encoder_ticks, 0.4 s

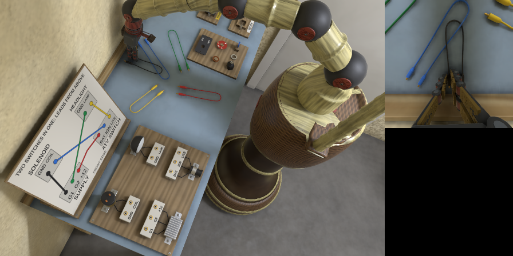R joints -2 57 32 40 0 51 -3, 793 31 919, 0 0 -100, -9 100 0, 11. Torso joints 412. Base. Camera 368 780 2127, 3 -41 -91, -90 -40 15
2023,2693,2418,2500,2050,2627,2012,11,412,0,0,2048

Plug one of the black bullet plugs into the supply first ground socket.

2023,2696,2420,2501,2050,2625,2011,24,412,0,0,2048
